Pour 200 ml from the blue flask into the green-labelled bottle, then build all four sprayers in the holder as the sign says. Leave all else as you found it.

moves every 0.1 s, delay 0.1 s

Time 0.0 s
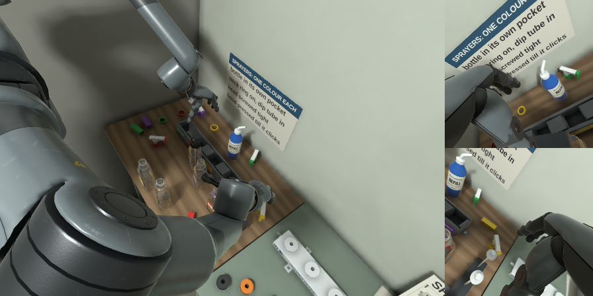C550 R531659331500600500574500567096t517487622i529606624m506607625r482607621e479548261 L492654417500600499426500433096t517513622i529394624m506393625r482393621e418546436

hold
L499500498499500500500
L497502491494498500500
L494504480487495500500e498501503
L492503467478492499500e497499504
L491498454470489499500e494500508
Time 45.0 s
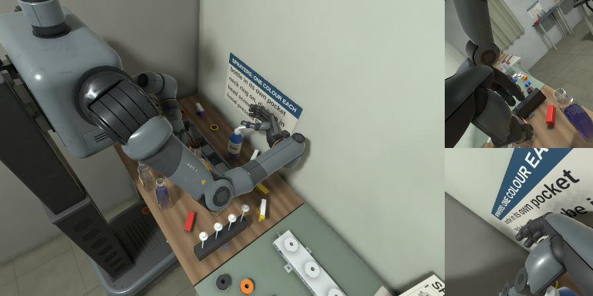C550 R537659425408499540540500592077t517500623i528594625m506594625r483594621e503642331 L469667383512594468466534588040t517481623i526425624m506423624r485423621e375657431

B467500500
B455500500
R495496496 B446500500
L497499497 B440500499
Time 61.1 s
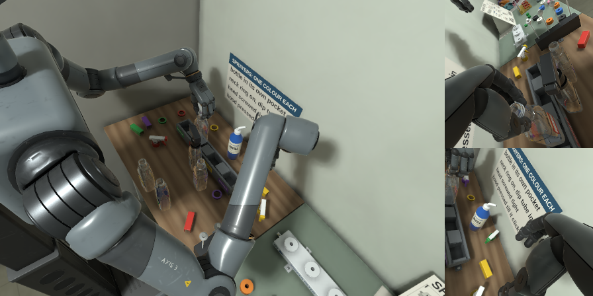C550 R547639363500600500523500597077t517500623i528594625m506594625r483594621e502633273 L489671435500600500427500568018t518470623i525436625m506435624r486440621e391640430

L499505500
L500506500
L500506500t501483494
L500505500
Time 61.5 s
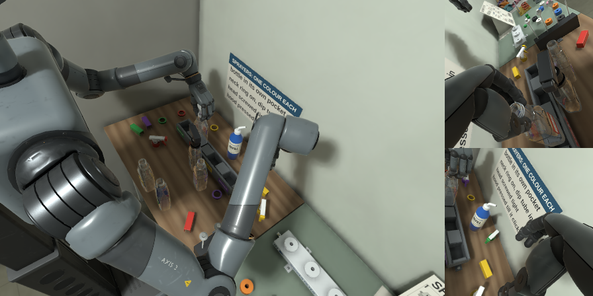C550 R547639363500600500523500597077t517500623i528594625m506594625r483594621e502633273 L489673435501600499428501569018t518470623i525436625m506435624r486440621e391641429

L500505499
L500504499
L500503500
hold
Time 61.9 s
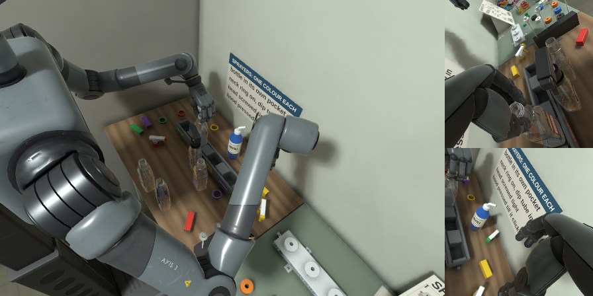C550 R547639363500600500523500597077t517500623i528594625m506594625r483594621e502633273 L489676435501600499428501569018t517470623i525436625m506434624r486440621e391641429

hold
hold
L500505500
L500512500
L499515500
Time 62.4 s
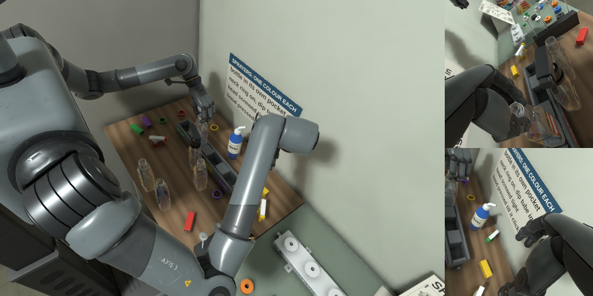C550 R547639363500600500523500597077t517500623i528594625m506594625r483594621e502633273 L489677435501600499428501569018t517470623i525436625m506434624r486440621e391641429

L500515500
L500514500
L499513500t502487497i499508498m500505498
Lt501496499i500503499m500502499
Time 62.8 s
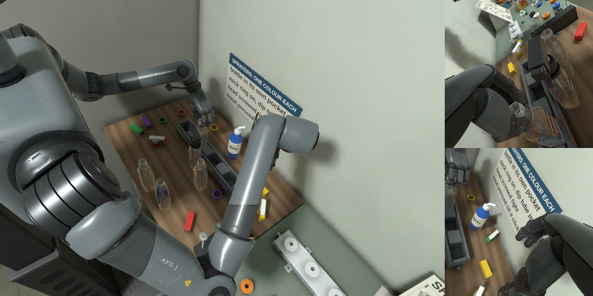C550 R547639363500600500523500597077t517500623i528594625m506594625r483594621e502633273 L489683435501600499428501569018t517470623i525436625m506434624r486440621e390642427

L500502500t500501500i500499500m500499500r500499500
Lt500501500r500498500
Lt500501500i500498500m500498500r500497500
Lt500502500i500498500m500497500r500497500
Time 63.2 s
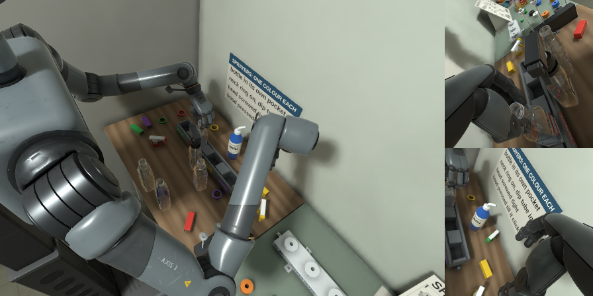C550 R547639363500600500523500597077t517500623i528594625m506594625r483594621e502633273 L489685435501600499428501569021t517472623i525435625m506433625r486439621e390643427

Lt500505500i501493500m500494500r499493500
Lt500507500i501493500r499490500
Lt500505500m500497500r499491500
hold
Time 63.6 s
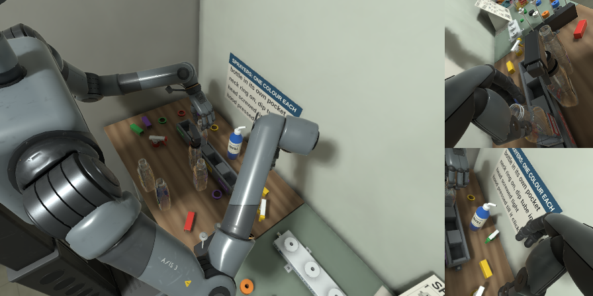C550 R547639363500600500523500597077t517500623i528594625m506594625r483594621e502633273 L489685435501600499428501569032t517477623i526429625m506428625r486432621e390643427

hold
hold
hold
R489502501500496500500t500507500i499494500m500495500r500495500 L500488500
R476505503500491500500t500513500i499489500m500489500r501489500 L500476501500499500500t500503500i500498500m500498500r500498500
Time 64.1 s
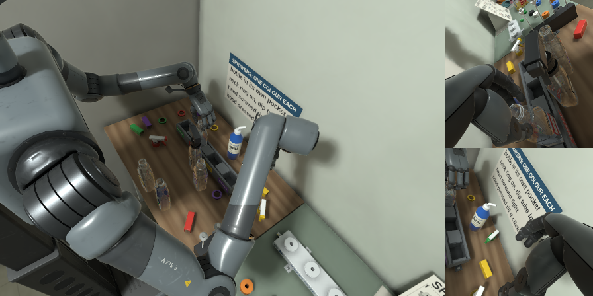C550 R547639363500600500523500597077t517500623i528594625m506594625r483594621e502633273 L489685435501600499428501569035t516479623i526427625m506427625r485426621e390643427

R462509506500487500500t500513500i499488500m500488500r501488500 L504472509500494500500t500509500i501492500m500492500r499492500
R453511507500483500500t500511500i499488500m500488500r501488500 L508476519499489500500t500511500i501490500m500489500r499490500
R448512508500481500500t500503500i500498500m500499500r501494500 L514491530499485500500i501492500m500492500
R448512509500481500500t500513498i500494499m500497499r500495500 L517509537500483500500
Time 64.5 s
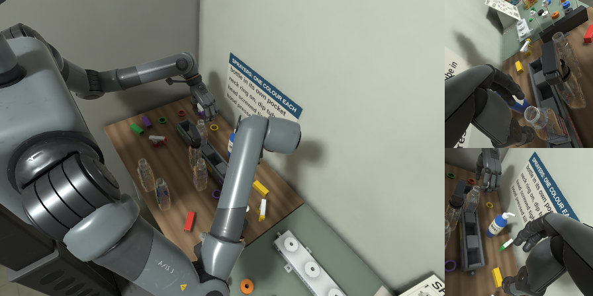C550 R533642365500600500505500600051t517514623i527581625m506581625r484581621e499636271 L491675439501600499422501563050t516486623i527420625m506420625r484420621e392641429

R448512509500481501500t500501500i500497500m500497500 L519519540500481500500
R448512508500480501500t500505500i500495500m500496500 L518523539500480499500
R449512508500481500500t501514498i499489499m500493499 L516527535501481499500
R447512508500481500500t500501500i500499500m500499500e493508506 L514533531501481500500
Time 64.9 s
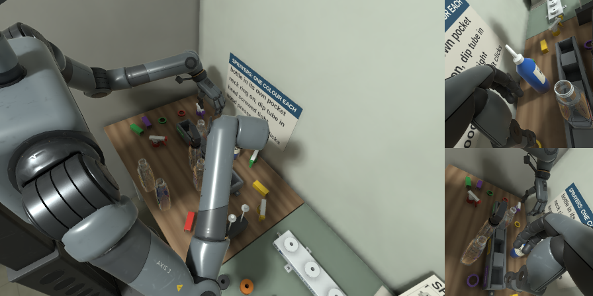C550 R510648369500600500476500597041t517519623i526576625m506577625r485577621e495638270 L499681455501600498408502539057t516490623i527416625m506416625r484416621e398639430

R448512508500481501500t499494501i500503500 L512538525501481500500
R448512508500481501500 L510542520501481499500
R449513508500481501500 L507545514501481499500
R448513508500481501500t500498500 L504545509501482499500
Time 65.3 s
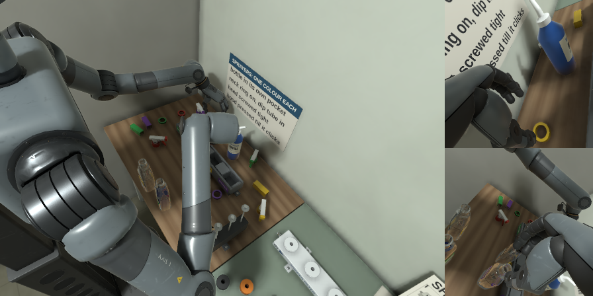C550 R488653373501600499450501586039t517519624i526575624m506576625r485577621e493641273 L504696467502600499401502512057t516490623i527416625m506416625r484416621e405640427

R448513508500481500500 L502537505501485500500
R448513508501481500500 L500527501501489500500
R449515508501481501500e494508522 L500514500
R449516508500480501500e493509524 L500506499501498500500
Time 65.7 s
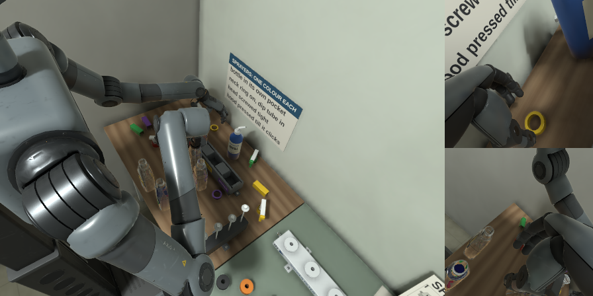C550 R465659376501600500427501568042t516517624i526576624m506576625r485577621e493644280 L505712469502600499401502490057t516490623i527416625m506416625r484416621e409642422

R450519507500481500500
R457522506500483500500
R472524504500488501500
R487522502500494501500
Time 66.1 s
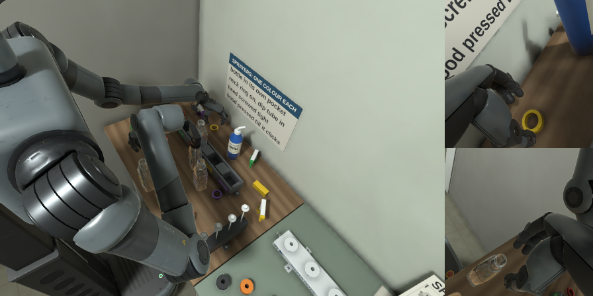C550 R445668380501600499411501546042t516517624i526576624m506576625r485577621e490647291 L505713469502600500401502488057t516490623i527416625m506416625r484416621e409643421

R497514500
hold
R501500500501500500500
hold
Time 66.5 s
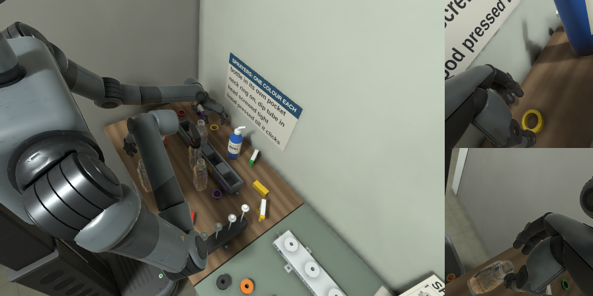C550 R441674380500600499409501541042t516517624i526576624m506576625r485577621e489647291 L505713469502600500401502488057t516490623i527416625m506416625r484416621e409643421

hold
R501506499
R501514499
R501521499
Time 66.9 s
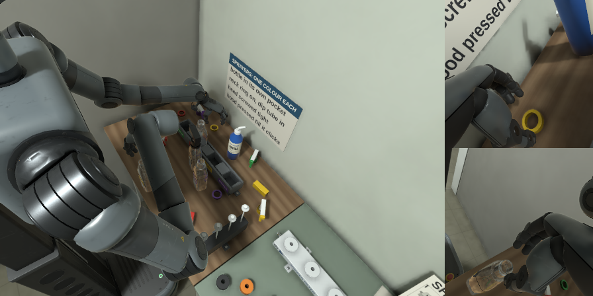C550 R442675380500600500409500540042t516517624i526576624m506576625r485577621e489647291 L505713469502600500401502488057t516490623i527416625m506416625r484416621e409643421

R500524499t500503500i500498500m500497500r500497500
R500521499t501504500i500499500m500499500
R500516500t501510499i500495500m500497500
R500508500t500502500i500499500m500499500
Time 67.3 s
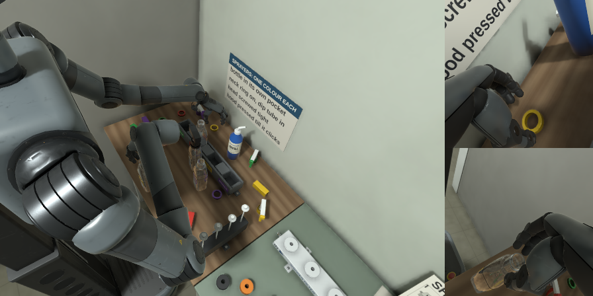C550 R442684380500600500409500540038t517519624i526574624m506574625r485574621e488648289 L505713469502600500401502488057t516490623i527416625m506416625r484416621e409643421

Rt500507499i500496500m500497500
Rt500496500i500501500m500499500
R500500500t500503500i500495500m500495500r501494500
Rt500508500i499491500m500490500r501489500
Rt500510500i499489500m500488500r501488500
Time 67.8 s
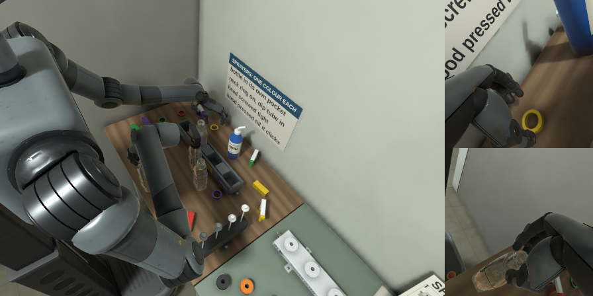C550 R442686380500600500409500540031t517524623i526571624m506571625r485572621e488648288 L505713469502600500401502488057t516490623i527416625m506416625r484416621e409643421

Rt500501500i500499500m500499500r501494500
Rt501507498i500499499m500500499
Rt501516495i500496498m500498498
Rt501517494i499492497m500495497
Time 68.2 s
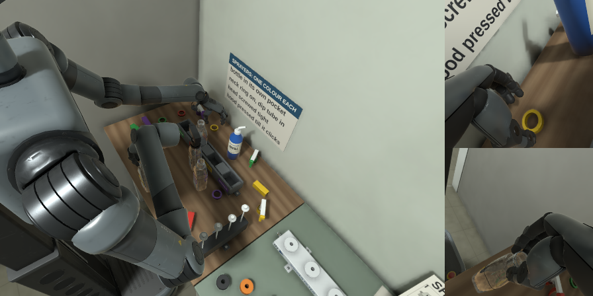C550 R442686380500600500409500540021t517528624i525565625m506567625r486562621e488648288 L505713469502600500401502488057t516490623i527416625m506416625r484416621e409643421

Rt501517495i499490497m500491497
Rt501512497i499491498r500498500
Rt501509498i499493499m500492498
Ri500494499m500493498
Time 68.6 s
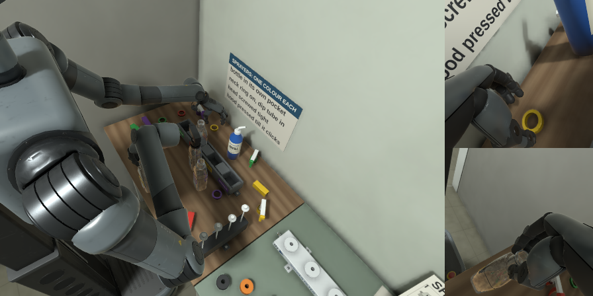C550 R442686380500600500409500540018t517531623i525564624m506567625r486562621e488648288 L505713469502600500401502488057t516490623i527416625m506416625r484416621e409643421

Rt502511497m500494498
hold
R500493500e498501500
R500481500e500500502
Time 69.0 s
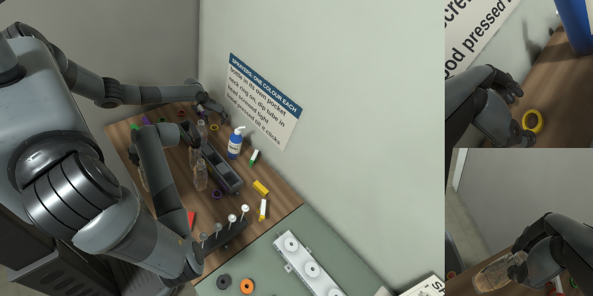C550 R442686380500600500409500540018t517530623i525564625m506566625r486560621e488648288 L505713469502600500401502488057t516490623i527416625m506416625r484416621e409643421

R500466500e504498506
R500453500
R500447500500501500500t501512497
R500444500t501514496i500493498m500493498
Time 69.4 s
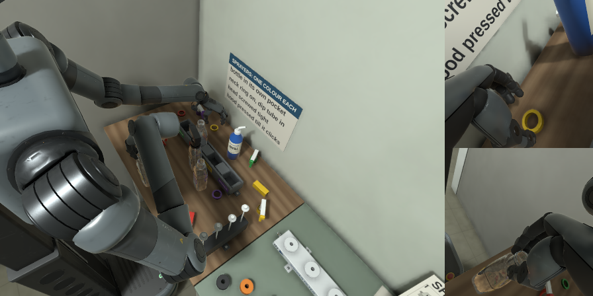C550 R442673380500600500409500541018t517530623i525564625m506566625r486560621e489647291 L505713469502600500401502488057t516490623i527416625m506416625r484416621e409643421

R500443500500501501500t502516495i499492497m500493497
R500443500500502501500t502517495m500492497e506494528
R501444501t502518494i499491497m500491497r500499500e505493532
R503445501499501500500e509487535
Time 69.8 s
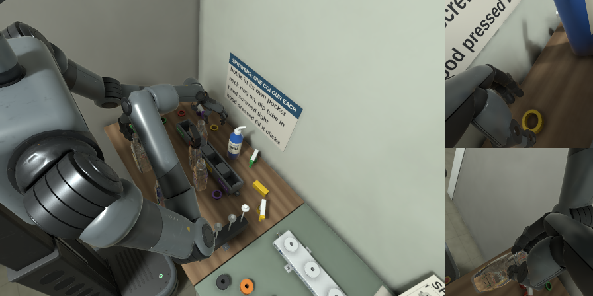C550 R442648380500600501410499543018t517531623i525563624m506566625r486560621e493645300 L505713469502600500401502488057t516490623i527416625m506416625r484416621e409643421

R512450506499501500500e521475530
R526461513e531467519
R540475519500501500500e531468508
R549489522500502500500
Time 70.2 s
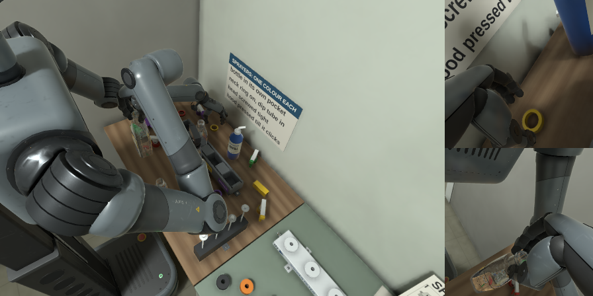C550 R447628382500600500410500544017t517531623i525564624m506567625r486559621e501635312 L505713469502600500401502488057t516490623i527416625m506416625r484416621e409642421

R551498523
R550501524500501500500
R550501524500501500500e517479500
R551501524500502500500e517476501
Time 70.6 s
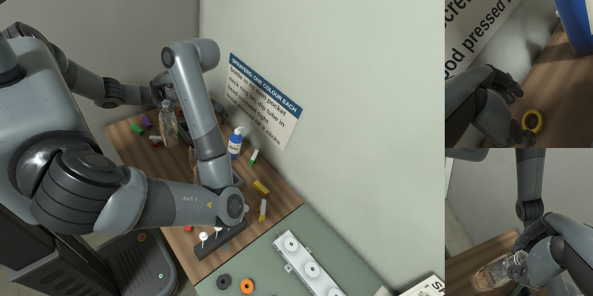C550 R469625392500600500411500546017t517531623i525564624m506567625r486559621e508627313 L505713469502600500401502488057t516490623i527416625m506416625r484416621e409643421

R553500524
R551500524501502499500
R549505524
R547511523500501499500
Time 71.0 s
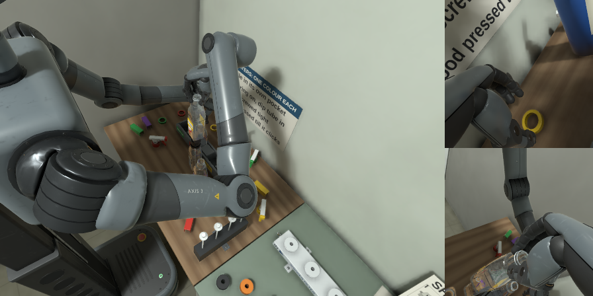C550 R491625403499600500412499548017t517531623i525564624m506567625r486559621e513618316 L505713469502600500401502488057t516490623i527416625m506416625r484416621e409643421

R538524518500501500500
R523541511
R511552505501502499500
R503556501
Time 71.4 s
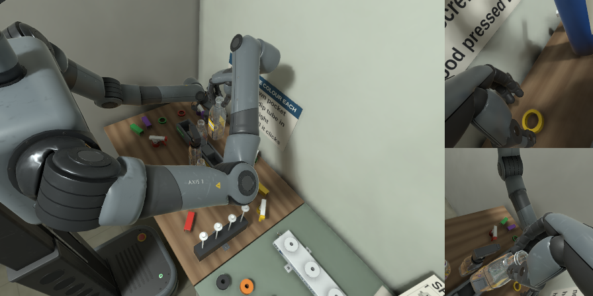C550 R507635410499600500413499549017t517531623i525564624m506567625r486559621e513616320 L505713469502600500401502488057t516490623i527416625m506416625r484416621e409643421

R499557499500502499500
R498556499
R499549500
R500537500
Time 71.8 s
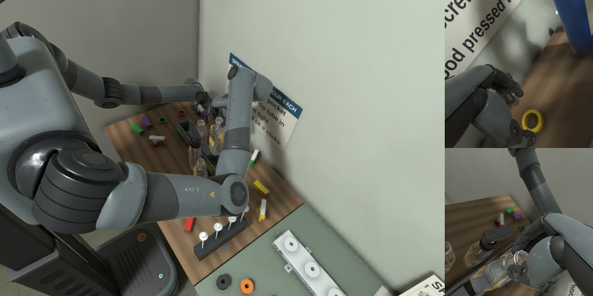C550 R508659411500600500414500551017t517531623i525564624m506567625r486559621e509624317 L505713469502600500401502488057t516490623i527416625m506416625r484416621e409643421

R499523500
R499510499t501514496i499493498
Rt501511497i500494499m500492497
hold
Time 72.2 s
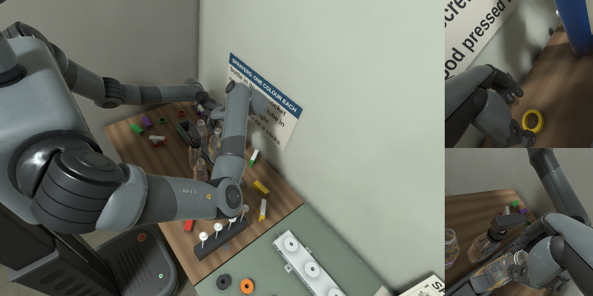C550 R508670411500600500414500551018t517531623i525564624m506566625r486559621e507628317 L505713469502600500401502488057t516490623i527416625m506416625r484416621e409643421

hold
R501500500501497499500
R501501500502494498500
R500501500502492498500
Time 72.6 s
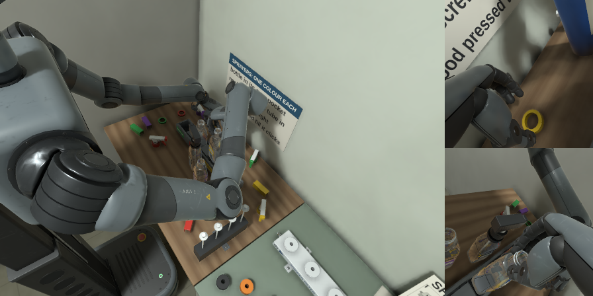C550 R508670411500600501413500550018t517530623i525564625m506566625r486559621e507627317 L505713469502600500401502488057t516490623i527416625m506416625r484416621e409643421

R500501500501492498500
hold
hold
hold
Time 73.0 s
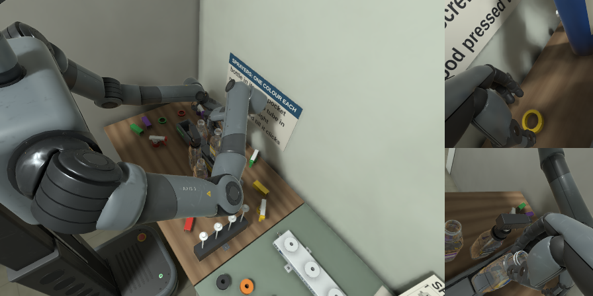C550 R509671411503600503409502541018t517530623i525564625m506566625r486559621e507626318 L505713469502600500401502488057t516490623i527416625m506416625r484416621e409643421

R499501500
R499504500
R499506500
R500505500
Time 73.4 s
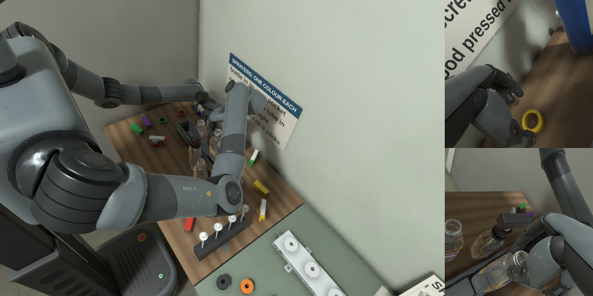C550 R508672411503600503409501541018t517530623i525564625m506566625r486559621e507627318 L505713469502600500401502488057t516490623i527416625m506416625r484416621e409643421

R500505499
R500505499
R500504500
R500500500t501514496i500493498m500492497
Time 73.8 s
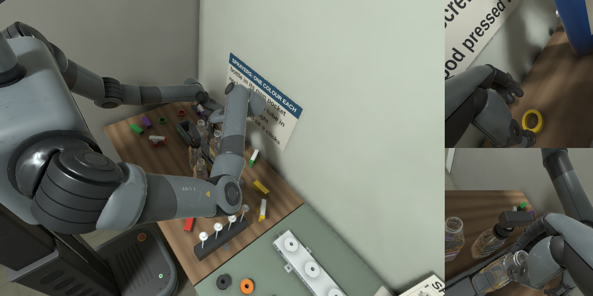C550 R508674411503600503409501541018t517530623i525564625m506566625r486559621e506627318 L505713469502600500401502488057t516490623i527416625m506416625r484416621e409643421

Rt501515496i500492498m500491497
R501500500
hold
hold
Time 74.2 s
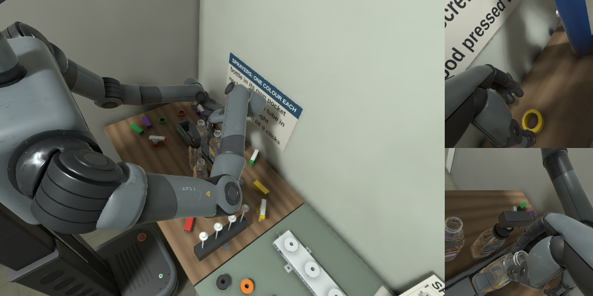C550 R509674411503600503409501541018t517530623i525563625m506566625r486559621e506627318 L505713469502600500401502488057t516490623i527416625m506416625r484416621e409643421

hold
R500498500
R500496500
R500496500498500500500
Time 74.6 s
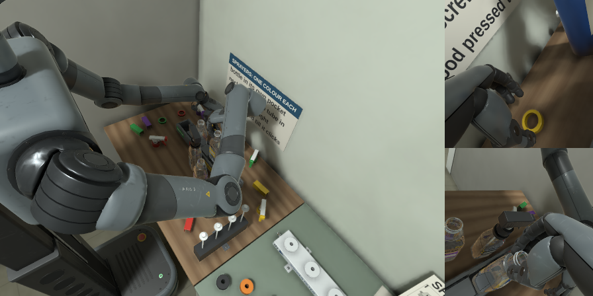C550 R508673411503600503409502541018t517530623i525563625m506566625r486559621e506627318 L505713469502600500401502488057t516490623i527416625m506416625r484416621e409643421

R499498500497501501500
hold
hold
hold
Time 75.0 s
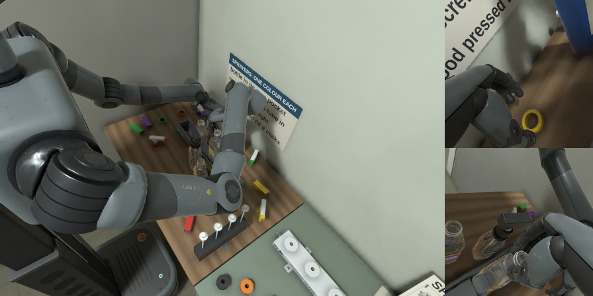C550 R508673411502600500409502542018t517530623i525563625m506566625r486559621e506626319 L505713469502600500401502488057t516490623i527416625m506416625r484416621e409643421

hold
R501502500500501500500
R501505500
R500506500
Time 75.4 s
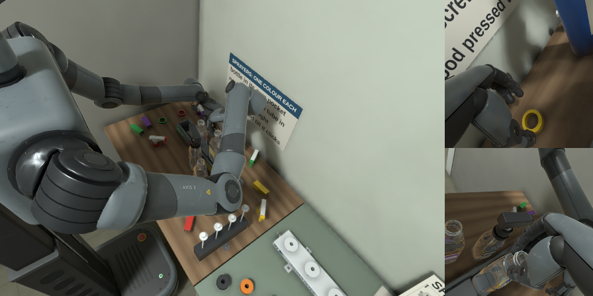C550 R509673411502600500410502543018t517530623i525563625m506566625r486559621e506627319 L505713469502600500401502488057t516490623i527416625m506416625r484416621e409643421

R500505500
R500503499
R500501499500500499500
hold
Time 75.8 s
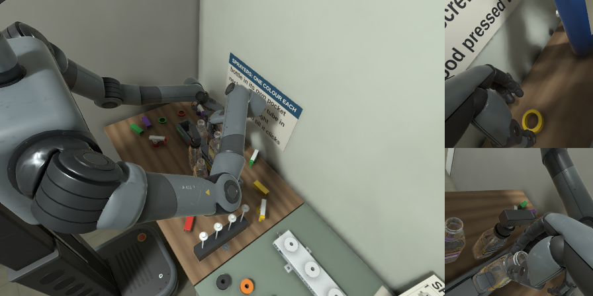C550 R508675411502600500410502543018t517530623i525563625m506566625r486559621e506627319 L505713469502600500401502488057t516490623i527416625m506416625r484416621e409643421

hold
R500506500
R500512500
R499515500
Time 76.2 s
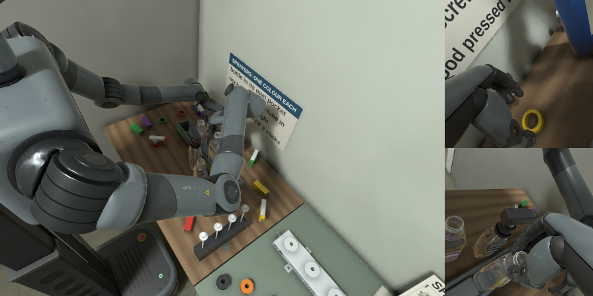C550 R509677411503600500410502543018t517530623i525563625m506566625r486559621e506627319 L505713469502600500401502488057t516490623i527416625m506416625r484416621e409643421

R500515500
R500514500
R500513499t501512497i500495498m500494498
R499507499t500504499i500498499m500498499
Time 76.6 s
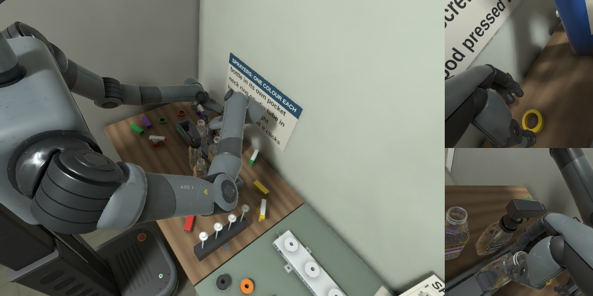C550 R509683411502600500410502543018t517530623i525563625m506566625r486559621e504629320 L505713469502600500401502488057t516490623i527416625m506416625r484416621e409643421

Rt500499500i500501500m500501500r500501500
Rt500499500i500501500m500501500r500502500
R501502500t500498500i500502500m500502500r500503500
R501501500t500498500i500503500m500502500r500503500
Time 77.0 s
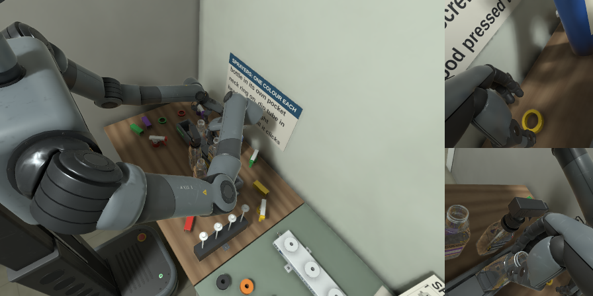C550 R508684411503600500410502543021t516528624i525564625m506568625r486560621e504629320 L505713469502600500401502488057t516490623i527416625m506416625r484416621e409643421

Rt500494500i501507500m500506500r499507500
Rt501493500i501508500m500507500r499510500
Rm500503500r499510500
Ri500502500
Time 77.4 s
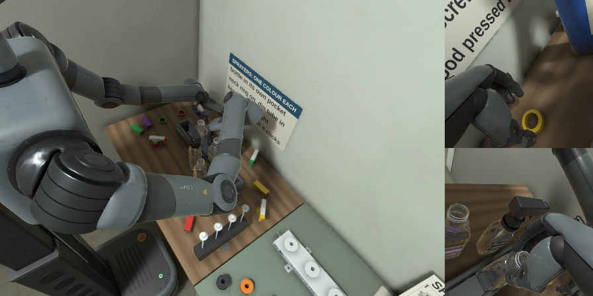C550 R509684411503600500410502543034t517522624i526572625m506574625r485569621e504629320 L505713469502600500401502488057t516490623i527416625m506416625r484416621e409643421

hold
hold
R500488500 L500506500
R501475498500501500500 L500512500
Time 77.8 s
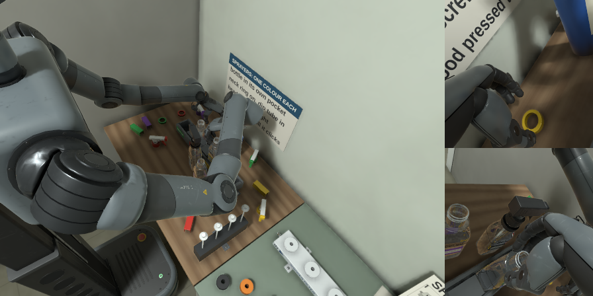C550 R509684410503600500410502543036t517520624i526573624m506573625r485574621e504629320 L505714469502600500401502488057t516490623i527416625m506416625r484416621e409643421

R506469486500505500500 L501517500
R511473470500510501500 L501519500t500497500i500503500m500503500r500503500
R516483456500514501500 L500517499t501495500i500502500m500501500
R519493449500516501500 L500512499t501490500i500504500m500502500r500505500
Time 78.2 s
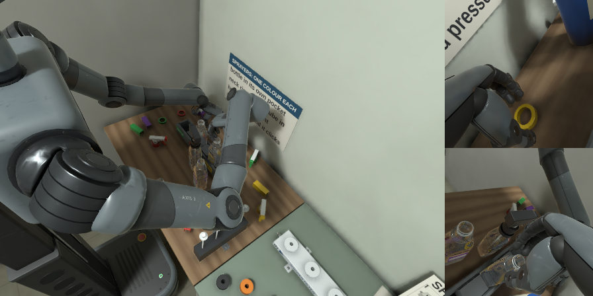C550 R512672402503600500415502552036t517520624i526573624m506573625r485574621e507629311 L505721470502600500401502488055t516489623i527418625m506418625r484418621e413641421

R520499446500516501500 Lt500495500i500504500m500504500
R519502448500516501500 L500502500t500493500i499509500m500510500r501508500
R519504448500516501500 Lt500490500i499512500m500512500r501512500
R519504449500516501500 Li499512500m500512500r501512500
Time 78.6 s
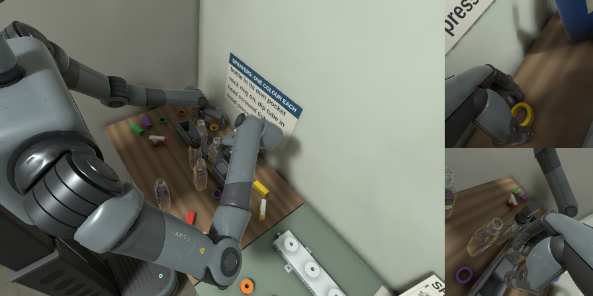C550 R520672379502600500430501571036t517520624i526573624m506573625r485574621e506633286 L506723469502600500401502488041t517483623i526425625m506425625r485425621e416640421

R520505447499516501500 Lt500494500i499506500m500502500r501506500
R521505448499516501500 Lt500495499i500502499m500501499r500503500
R520505449500516500500 Lt501487497i500505498m500503498
R518505451500515500500 Lt502480495i499510497m500505498
